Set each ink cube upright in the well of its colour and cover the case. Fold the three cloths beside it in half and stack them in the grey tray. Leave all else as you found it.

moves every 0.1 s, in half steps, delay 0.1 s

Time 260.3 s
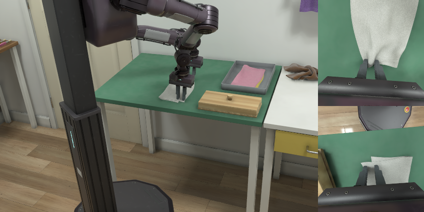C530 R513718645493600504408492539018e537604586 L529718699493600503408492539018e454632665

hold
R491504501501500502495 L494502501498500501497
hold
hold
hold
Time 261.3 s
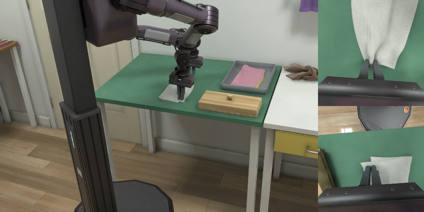C530 R513718645492600504408491539005e537604586 L529718699492600503408492539011e454631665

hold
hold
L496500500
hold
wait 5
R493498500501500497500 L496492500
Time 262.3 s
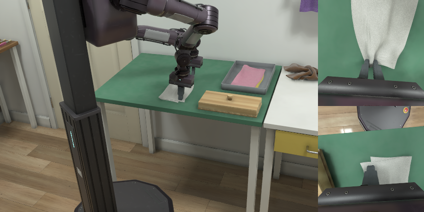C530 R513718645492600503409491539000e537604586 L529718699492600503408492539011e454631665

R493492500 L496482500501500497500
R494488499498498497500 L497474499500500496500
R497484499498500497540 L496470498498500497500
R497482499500500496540 L499470498498500497500
R499482498499500494540 L499472498500500496500
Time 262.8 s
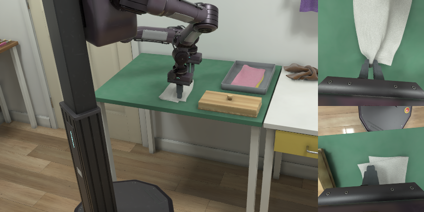C530 R512715645495600503408495539001e537602586 L528712700495600502408495539011e450634664

R499484498497500495540 L499472498500500496500
R499484498498500497540 L496472498498500497500
R497484499500500496530 L499472498498500497500
R497484499500500496500 L499472498500500496500
hold
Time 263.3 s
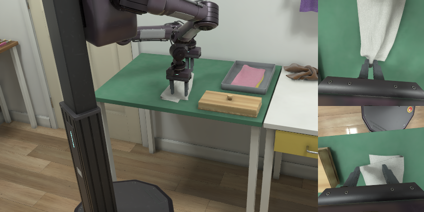C530 R512711645499600501408499539060e538601587 L528705700499600501408499539011e447636662

R499496498499500498500 L497494499
L499498498
hold
hold
hold
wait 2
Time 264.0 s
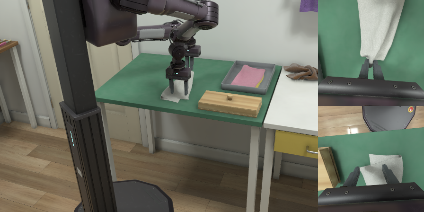C530 R512710645500600501408500539060e538600588 L528704700500600501408499539011e447637661

R499498498500496500500
R502498499500492500500
R502498499500490500500
R500498500500488500500
R501498502500484500500e497490511
R504498502500480500500
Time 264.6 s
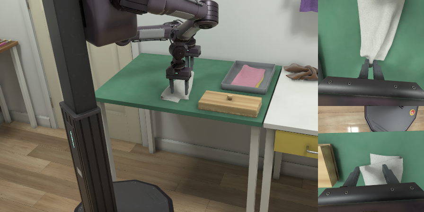C530 R512710645500600500405500532060e538600588 L528704700500600501408499539011e447637661

R504498502500474500500
R504498502500472500500
R504498502500470500500
R505496504500470500500
R505496504500470500500
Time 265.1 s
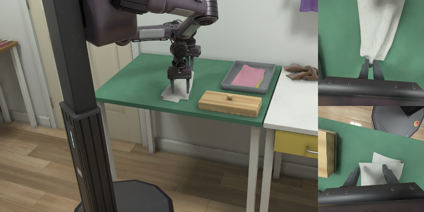C530 R514710646500600500400500508060e537597591 L528704700500600501408499539011e447637661

R504496502500470500500
R504496502500470500500e497484514
R507498503500470500500
R507498503500470500500
R504496502500472500500
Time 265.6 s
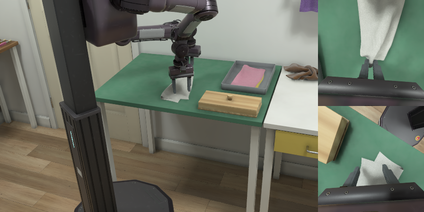C530 R515709648499600500403499476060e537593594 L528704700500600501408499539011e447637661

R504496502502472499500
R504498502502470499500e498504501
R506498501500470500500
R506496501500470500500
R505496504500470500500
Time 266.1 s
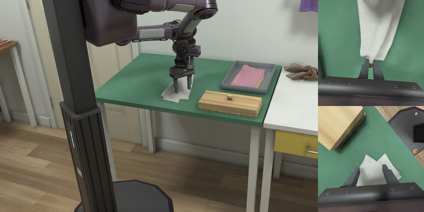C530 R517709649500600500413500450060e536591595 L528704700500600501408499539011e447637661

R505498504500470500500e496502505
R503500505500470500500e496510500
R505502504500470500500
R505502504500470500500e493508504
R506502506502470499500
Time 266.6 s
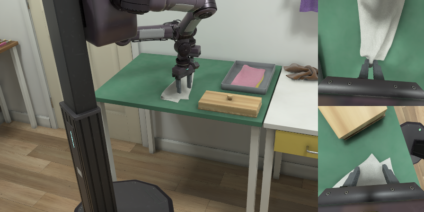C530 R519709651499600500432499427060e535592596 L528704700500600501408499539011e447637661

R506504506502470499500e494506506
R504502507500470500500e492502510
R504502507500472500500e491508508
R504502507500472500500e492512505
R505504504500470500500e492510505
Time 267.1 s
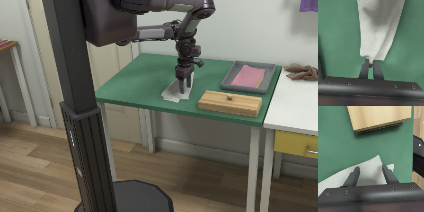C530 R520710653499600500455500411060e534593597 L528704700500600501408499539011e447637661

R505502504500470500500
R503502505502474499500e493510504
R503502505502478499500
R504502502500484500500
R504500502500486500500
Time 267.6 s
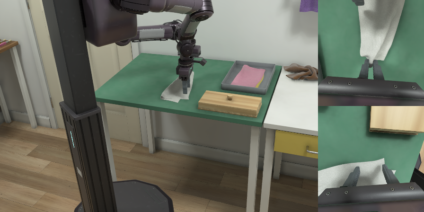C530 R522711655500600500479500402060e533595598 L528704700500600501408499539011e447637661

R500500500500490500500
R499498498
R499498498
hold
hold
R499506498
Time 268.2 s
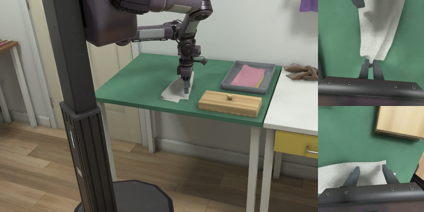C530 R522712656500600500484500401060e532594599 L528704700500600501408499539011e447637661

R499516498
R499520498
R499518498502498499500
R500518496
R500518496
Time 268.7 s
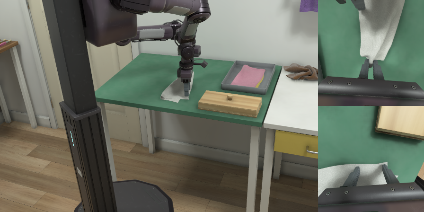C530 R522716656500600500484500401060e530597600 L528704700500600501408499539011e447637661

R501514497
R499508498
hold
hold
hold
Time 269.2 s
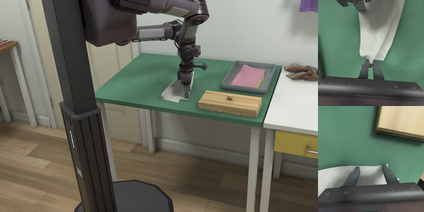C530 R522718655500600501485500401060e529599600 L528704699500600501408499539011e447637661

R499508498499500498496
hold
hold
hold
hold
